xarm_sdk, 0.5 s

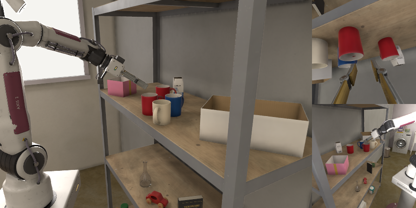R 436 315 1231, 80 17 -57, -21 98 0, 40. Camera 398 -757 1460, 9 95 -29, 100 -10 -1
arm.set_servo_cartesian([436.1, 314.6, 1231.5, -180.0, 55.3, -167.8])
arm.set_gripper_position(236)

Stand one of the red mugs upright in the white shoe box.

arm.set_servo_cartesian([457.3, 318.2, 1191.8, -180.0, 55.3, -167.8])
